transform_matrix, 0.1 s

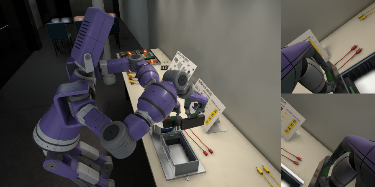R 540 -320 368, 0 0 -100, 99 15 0, 13, tips 16 25 124, 15 61 126, 7 45 62, -10 43 55. L 522 -105 205, 0 0 -100, -100 1 0, 11, tips 15 -29 124, 15 -65 125, 7 -44 63, -10 -42 56. Base. Camera 212 -970 883, 14 86 -49, 98 -19 -6
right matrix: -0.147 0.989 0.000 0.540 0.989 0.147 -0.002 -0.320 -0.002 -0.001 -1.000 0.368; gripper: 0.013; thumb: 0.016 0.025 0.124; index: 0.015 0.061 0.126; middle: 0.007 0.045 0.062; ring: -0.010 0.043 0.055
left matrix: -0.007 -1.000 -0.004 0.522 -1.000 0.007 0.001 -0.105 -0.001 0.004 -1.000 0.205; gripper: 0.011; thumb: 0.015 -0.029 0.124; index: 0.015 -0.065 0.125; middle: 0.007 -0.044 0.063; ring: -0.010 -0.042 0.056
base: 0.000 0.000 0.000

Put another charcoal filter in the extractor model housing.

right matrix: -0.147 0.989 0.000 0.541 0.989 0.147 -0.001 -0.321 -0.001 0.000 -1.000 0.368; gripper: 0.000; thumb: 0.016 0.036 0.121; index: 0.017 0.049 0.122; middle: 0.007 0.045 0.063
left matrix: -0.010 -1.000 -0.002 0.515 -1.000 0.010 -0.003 -0.136 0.003 0.002 -1.000 0.182; gripper: 0.000; thumb: 0.016 -0.039 0.121; index: 0.017 -0.055 0.123
